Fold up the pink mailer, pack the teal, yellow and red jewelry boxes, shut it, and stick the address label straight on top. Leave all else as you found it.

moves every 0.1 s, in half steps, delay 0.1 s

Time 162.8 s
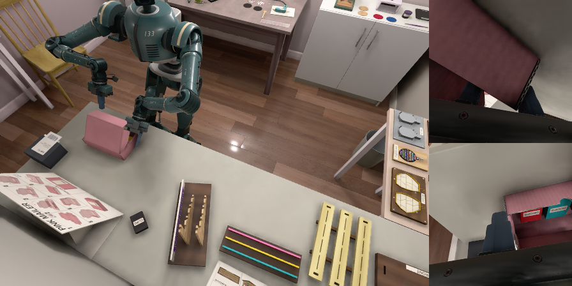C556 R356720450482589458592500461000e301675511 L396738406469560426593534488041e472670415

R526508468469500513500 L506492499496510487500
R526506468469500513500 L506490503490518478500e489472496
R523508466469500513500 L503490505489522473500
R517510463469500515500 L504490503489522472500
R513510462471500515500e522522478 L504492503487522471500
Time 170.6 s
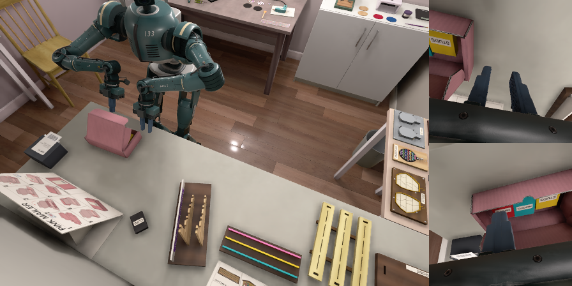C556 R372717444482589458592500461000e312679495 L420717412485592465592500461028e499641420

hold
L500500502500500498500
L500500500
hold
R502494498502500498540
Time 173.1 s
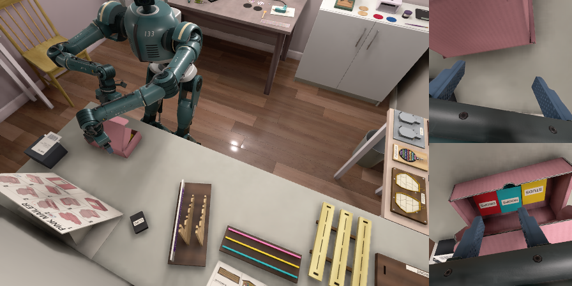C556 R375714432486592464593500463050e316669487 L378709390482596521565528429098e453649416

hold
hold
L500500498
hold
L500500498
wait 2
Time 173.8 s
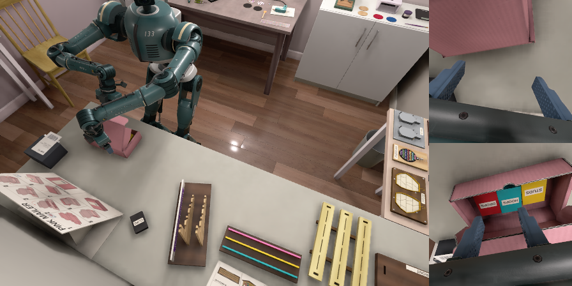C556 R375714432486592465593500463050e316669487 L379708389482596520565527429098e453649416

R496504511493498503500 L532502502500500500460e536490492
R487506524489498506480 L562502504498500500460e572486487
R483506525484498509500 L569500503487496504460e594482489
R480504523482496511500 L559502501476490510460e600474496
R474502518480496508500 L555504502472488511460e599474504
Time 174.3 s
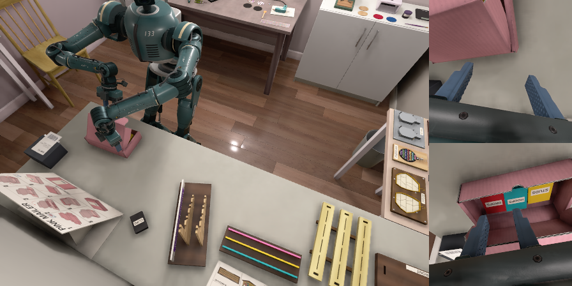C556 R371715437482587454594501465030e312669492 L392709390478597510567523429068e472645414

R471500513480496508500 L552502504472488511462e590482509
R470498509480496510500 L550504507470488511500
R470498507480496510500 L548506513470488511500
R468498506482496511500 L543508522472490511500
R469498504482496511500 L535510531470490511500
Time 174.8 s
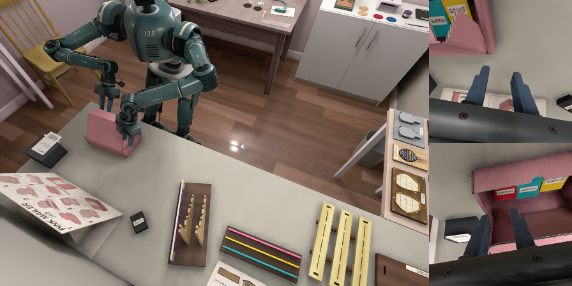C556 R363715440477574437595503469030e305670501 L405710393468592480573510432030e495641418

R469496502480496510500 L528512538470488511500
R469496502480496510500 L521512542470488511500
R470496496480496510500 L518512544470488511500
R474494489480496510500e487498524 L514512545470488511500
R477494480480496510500 L506510546469488513500
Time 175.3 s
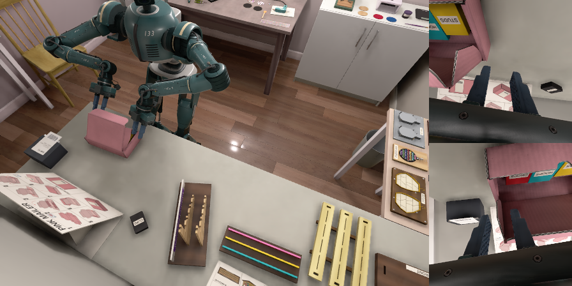C556 R355714439473558423596507472030e301671510 L411713405463579451579499439030e502645420

R482494478482496509500 L494508544469488513500
R490498486491498506500 L479504537470488511500
L464498530470488511500e403530474
R500500500 L457494523469490513500e396532481
L460494517472490511500e405532486
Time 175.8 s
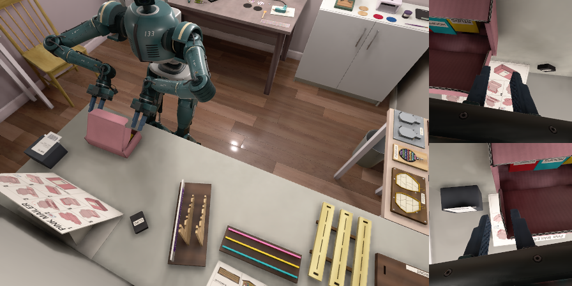C556 R352713436472550418596509473030e300672511 L405714415462557427586492450030e482654414

L476496510484494507500
hold
L500500500
hold
L500500500498500500500
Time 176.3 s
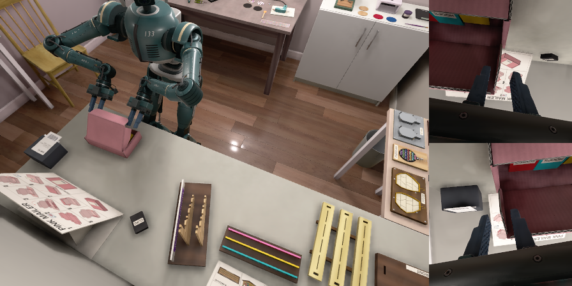C556 R353713436472550418596509473030e300672511 L402713416463551422588492453030e475657414

hold
R497504493498500500490 L497504495500500500490
R495508485 L493510484
R492512480 L490512480
R494514479 L492512480
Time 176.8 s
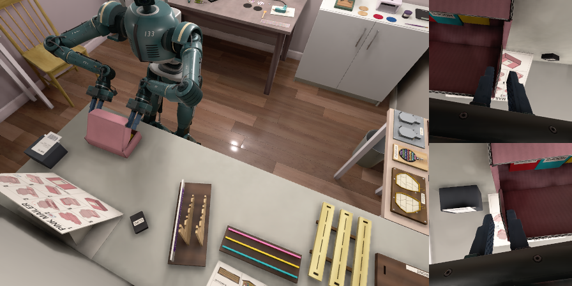C556 R351714433472550418596509472020e300672511 L400715414463550422588491453020e475658414

R495512483500498500480 L493510484500500500480
R498506491 L498506491
R498502498 L498502498
R496500501502502500500
hold
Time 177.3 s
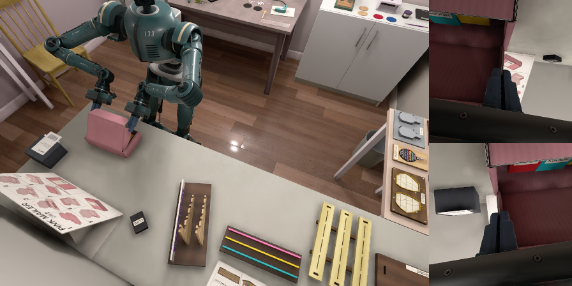C556 R351716431473550418596509474001e301673510 L399716412463550422588492453001e475658414

hold
R496500499501506496500 L502500500502496500500
R500498498498516487500e509504485 L498500502507486507500
R503500496495524483500 L495500503508478514500
R505502497491526484500 L495502503505476517500
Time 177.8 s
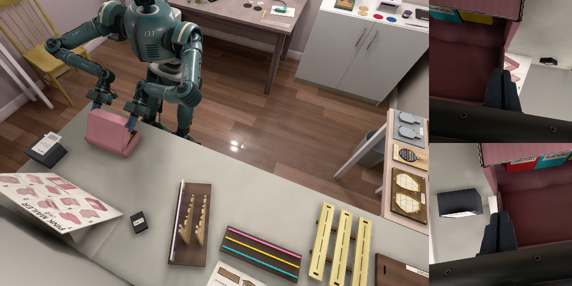C556 R352716430469551419594501465001e302674508 L398716412467551421592499461001e473661414

R504506501488520490500 L497506506499480516500
R503510505486512497500 L499510506492488513500e473522503
R500516508483506505500 L503516507484496509500e475520503
R500520510478502510500 L507520507478500508500
R500522510479498512500e509524504 L507522507475502505500
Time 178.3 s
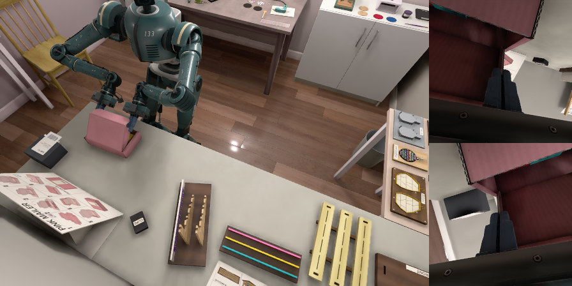C556 R353718431463540416590493457001e305681506 L398719414468541414595507468001e467666414

R498522510481496515500e505518505 L507522507475504503500
R499516508486498512500e506514503 L505516505481502503500e493530505
L504508503e504522503
R498502502
hold
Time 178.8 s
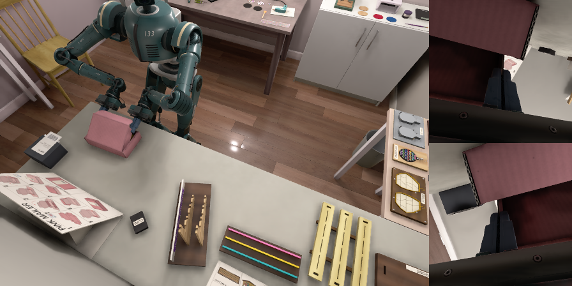C556 R354722433462525411592496460001e307685507 L398723415465526410594504465001e464673416

hold
R498500502502500498515
hold
L502500498500500500500
R500500498500500500500
R506498511
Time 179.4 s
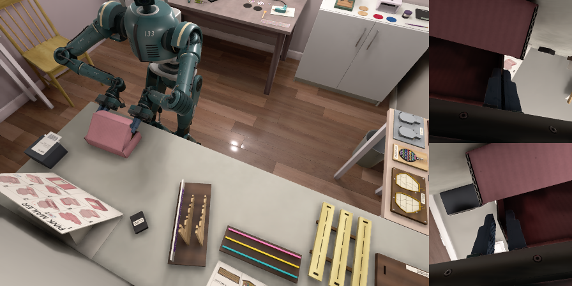C556 R353722433462526411592496460016e306685507 L399722415465526410594504465001e464673416

R518494536
R499490549
R455492543e466474551
R439490523507500497500e460454553
R456486498520500492500e469450533
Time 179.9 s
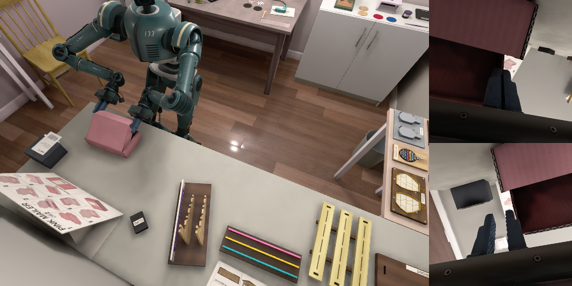C556 R347720442463528412592496460016e301681516 L399722415465526410594504465001e464673416

R475482481531500487500e479448512
R482478476533498486500e485446505
R485474481533498486500e487444502
R493472484533498488500
R500468488533500488500
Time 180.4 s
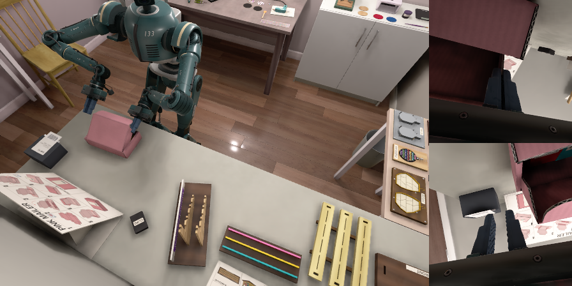C556 R342714437468554422592497460016e297669518 L399722415465526410594504465001e464673416

R505466493533500486500
R509466494533498486500
R513468494533498486500
R519472495533498486534e511460472 Le500500500
R525478495533498486500e514462466
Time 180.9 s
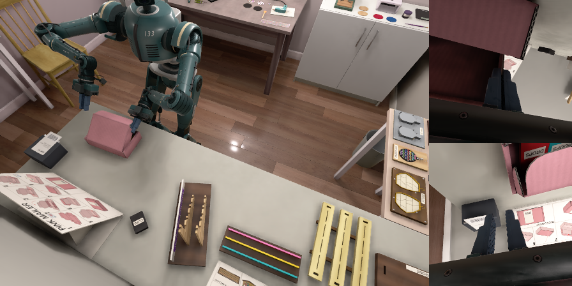C556 R344705435477579443592499461016e297657513 L399722415465526410594504465001e464673416

R530484493533500486500
R532490494533500486500
R536494494533498488500
R536500492533498488500
R536502492531498485500
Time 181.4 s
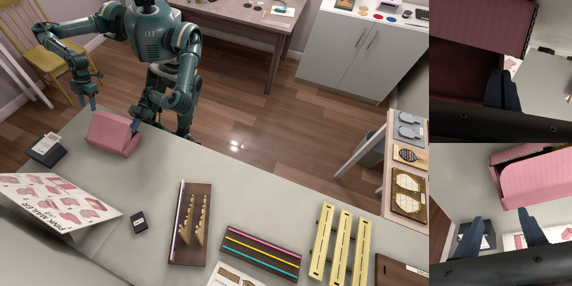C556 R354702433489596474592500462050e305650499 L399722415465526410594504465001e464673416

R536504492531498485500
R547508488524498490500
R563516481
R565522478
R555524480e538506462
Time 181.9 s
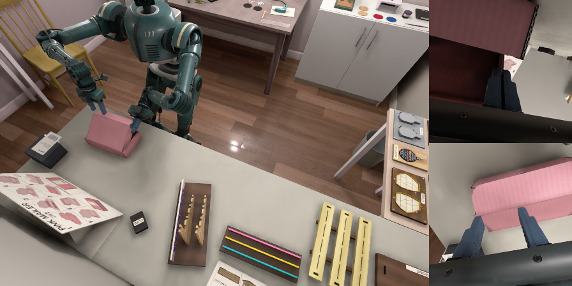C556 R368705429496599490593500463050e316652486 L399722415465526410594504465001e464673416

R535518486e527500475
hold
hold
hold
R500500500
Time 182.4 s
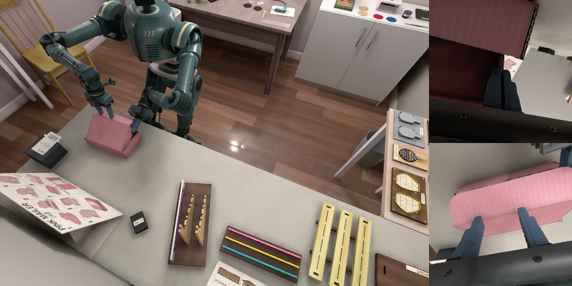C556 R373707427496599490593500463050e319652484 L399722415465526410594504465001e464673416

R500502498
R500508498
R500516500
R500518502
R500514502 L500500500500500500514
hold
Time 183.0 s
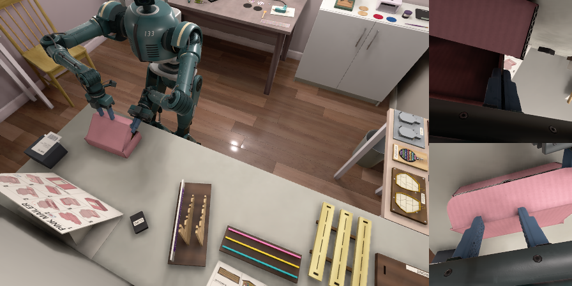C556 R373710427496599490593500463050e319654484 L399722415465526410594504465002e464673416

R500502500
hold
L501500504
L510498524e509526506
L521494541e522546510
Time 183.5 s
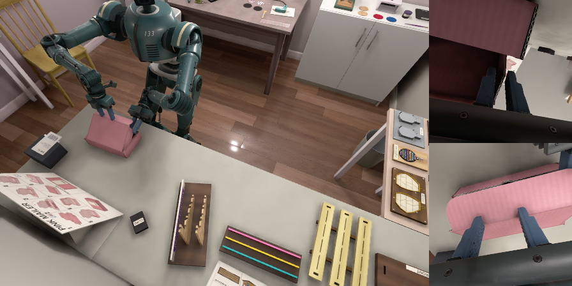C556 R373711427496599490593500463050e319654484 L399722415465526410594504465015e464673416

L548494517e568540509
L566492482502500498500e613520507
L550490461514506492500e619484504
L520486457525512488500
R500504500 L506482458531516485500
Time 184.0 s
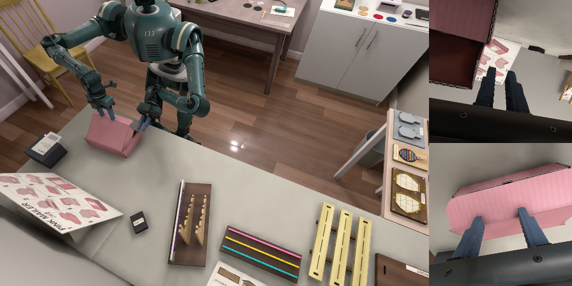C556 R373711428496599490593500463050e319654484 L411720414464534413593503462015e489676418

R502504502 L504480458533516486500
R502506502 L501478460531514485500
R502506502 L499478461531516485540e544434512
R502506502 L497478461533516486540
R502506502 L495478462533516486540
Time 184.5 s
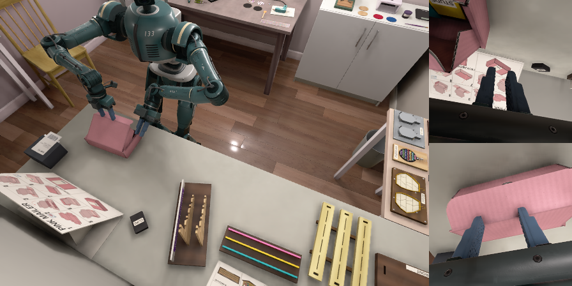C556 R373712428496599490593500463050e318655484 L411714403458562433586504450025e505657421

L486480467531516485540
R500502500 L477484471532516484540
L468490478534516484540
L460496486533516486540
L457500492531516485533
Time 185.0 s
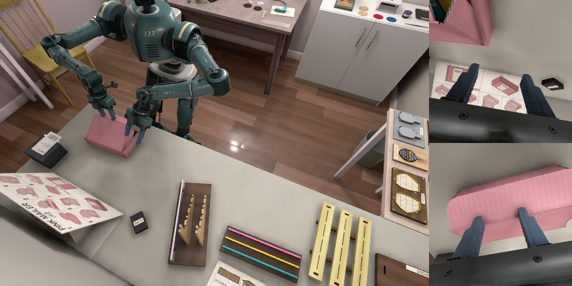C556 R373712428496599490593500463050e318655484 L406709395460582458579508440066e502649420

L454502495531516485500e436486482
L454502497532516484500e428492482
L456502496532516484500e423498486
L456504496531516485500
L454502495531516485500
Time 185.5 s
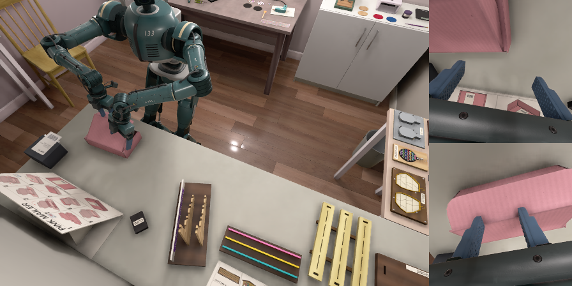C556 R373712428496599490593500463050e318655484 L394710393469595490572517432099e483646415

L454502495531516485500
L454502495529516487500
L450502493520510492500
L450502493
L469502494500500500500
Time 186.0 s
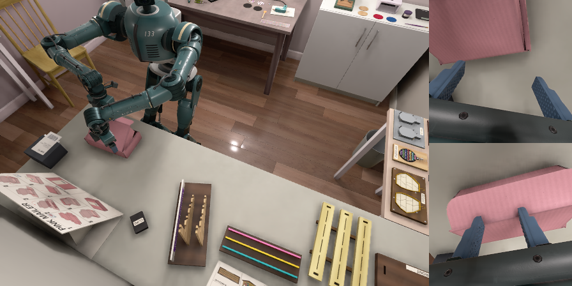C556 R373712428496599490593500463050e318655484 L379710391482596521564528428099e454652416

L491500496500500500500
hold
hold
R500504502498500502500 L486514508
R501506504491500502500 L470526519
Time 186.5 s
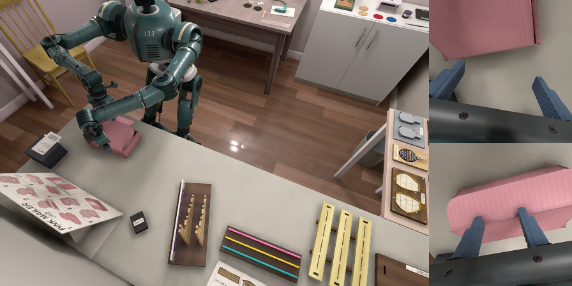C556 R373712428496599490593500463050e318655484 L376711391482596521564528428099e451652416

R502510511484500507500 L458536527
R505510515480500508500 L454540530e461516513
R506508513485500505500 L458546531e463514513
R506508511491500502500 L467546524498498500500
R506508513495500503500 L483544513
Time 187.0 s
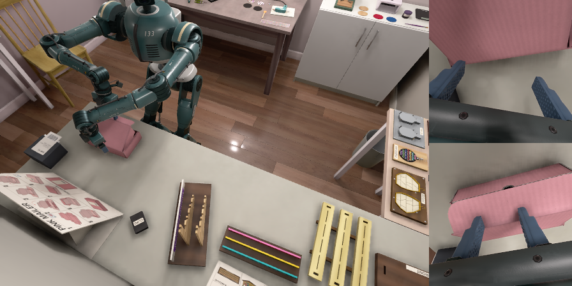C556 R374714431491597477593499463050e316655486 L366720398482596521564528428099e443656419

R504508513 L496538509
R506508513495500503500 L504522513
R506508513493500503500 L508508520
R504506509496500501500 L507498516
L503498505
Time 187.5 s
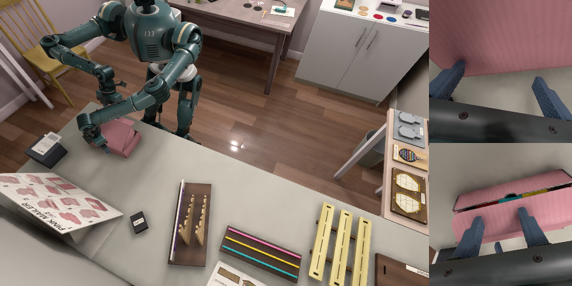C556 R376716435489595471593500463050e316656486 L365728403482596520565527429099e444660419

hold
hold
hold
hold
R498506500489500506500 L502502502
R498510498478500510500 L502504502
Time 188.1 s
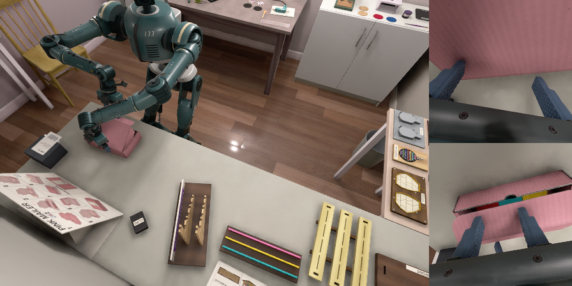C556 R376717435488595470593500463050e316657486 L365728403482596520565527429099e444660419

R500510500475500512500
R498510500475500512500e505500497 Le500500500
R497514495476500510500
R496518489478500510500
R494518487487500506500
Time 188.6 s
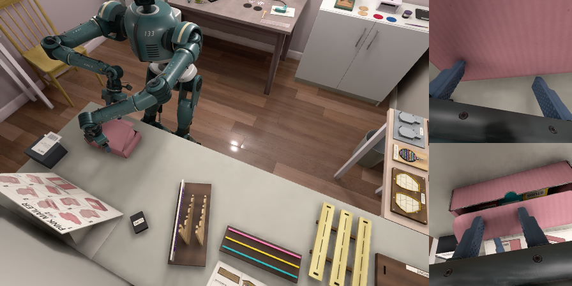C556 R376720434480583448593500463050e317659485 L365728403482596520565527429099e444660419

R494514487 L500502502
R492512486 L499506504
R493512484 L501510504
R494514487 L501516504
R495516493 L501522506
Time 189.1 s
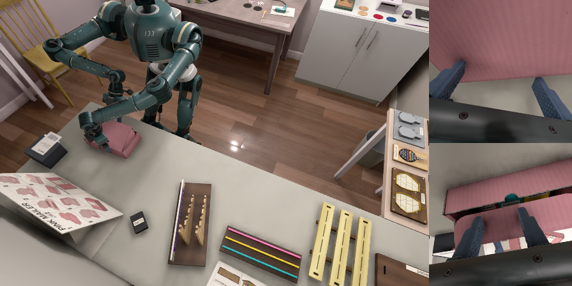C556 R374723432479581445593500463050e317661485 L365729403481596519565527429099e444660419

R498518498 L501526506
R498520498 L501528506
hold
R497504495
L501524504
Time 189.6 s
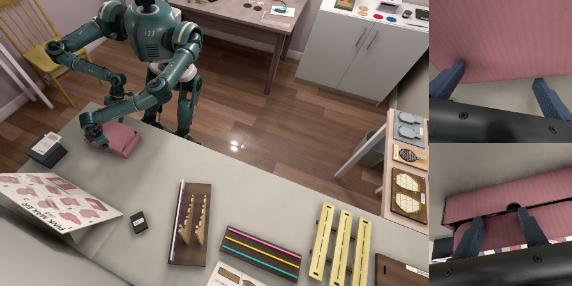C556 R375727432479581445593500463050e317663485 L365729403481596519564527428099e444660419

hold
hold
L502524502
L500526502
L500528500
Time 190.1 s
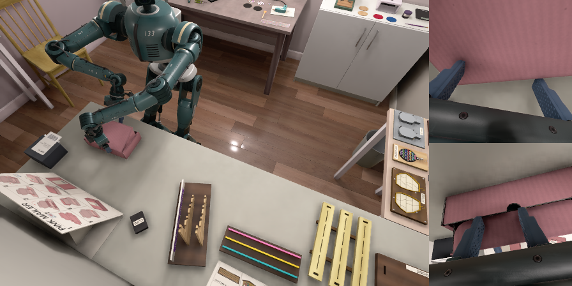C556 R375727432479581445593500464050e317663485 L365730404481596520563527428099e444661419

hold
hold
hold
R498480520e495482503
R496460542500500502500 L500522500
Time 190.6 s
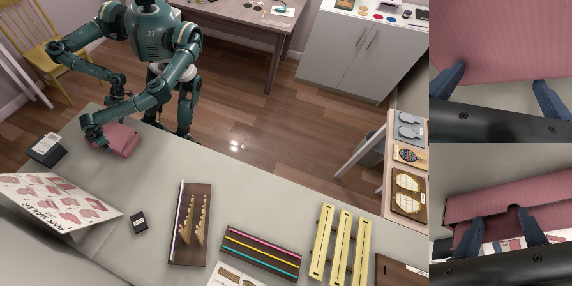C556 R375727433479581445593500463050e316662486 L365730403481596520563528428099e444661419

R480464539500492512500 L500522500
R459474521502486521490 L500524498
R449482511503482527500
R448488507505480529500 L500526498
R449488503505480529500e482466521 L500524498
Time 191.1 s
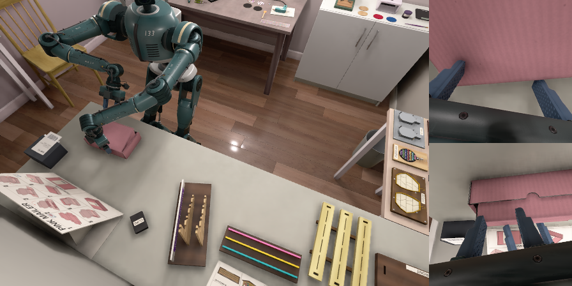C556 R366719440472577443595516474040e311654491 L365731403481596521563528428099e443662419

R447488502503480527500e485466524 L498526498
R447488500503480527500e485472526
R447488498503480529500e487476524 L501520496
R448490496503480529500e487474524 L501520496
R449492492503480529500 L501520496
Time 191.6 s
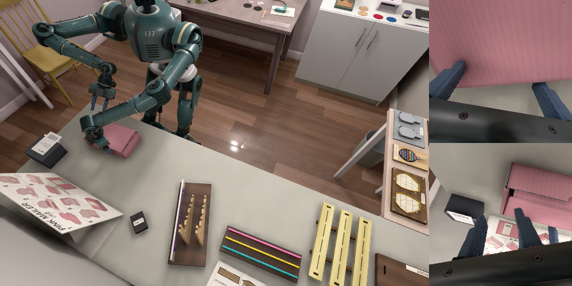C556 R351715441463569438590542493040e306646498 L365733403482596521563528428099e443663419

R449492488503480529500 L501518496
R448492486503480529500 L501520496
R448492484503482527500e482492531 L501520496
R450492485503480527500e479508537 L501520496
R448492484503480529500e476514540
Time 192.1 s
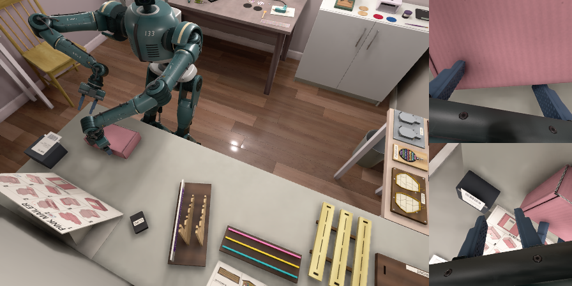C556 R338713437458560432575565511040e302643506 L365734403481596521563529428099e443664420

R448492484503480529500e478514541
R448494484503480529500e480516541
R448494486503480529500e479514545
R448492486503480527500e483516546
R450492485503480527500e483518548
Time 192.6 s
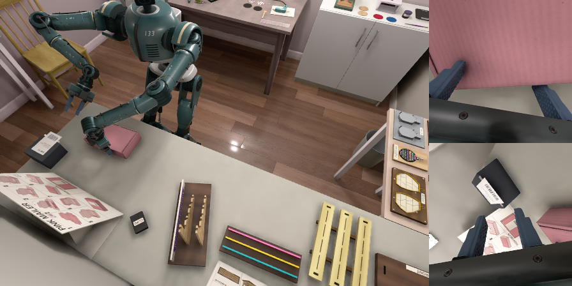C556 R325710434456550425553582524040e297646516 L365734403480596522563529428099e443664419

R448492484503480529500e485518546
R448492484503480529500e488516544
R450492485501480527500e490514543
R456494486501482525500e493516535
R473498491501490514500
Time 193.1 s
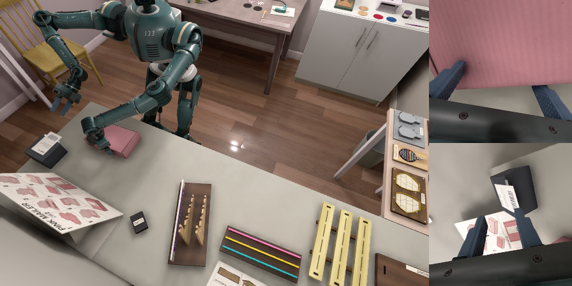C556 R310707429460539417521592533040e293651530 L365734403480596522563529428099e443664419

R491500496
R498500498500500500500
hold
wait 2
R498504498
R499504496
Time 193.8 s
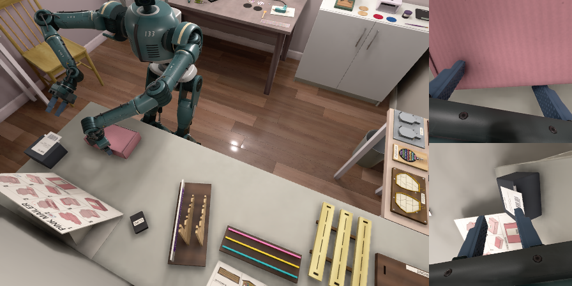C556 R308707429461538416516593534040e293652531 L365734403480596522563529428099e443664419

hold
hold
hold
R506522481e502520480 L501482496
R513544464e506536456 L503448494
R517554454e513538441 L521420498495490493500
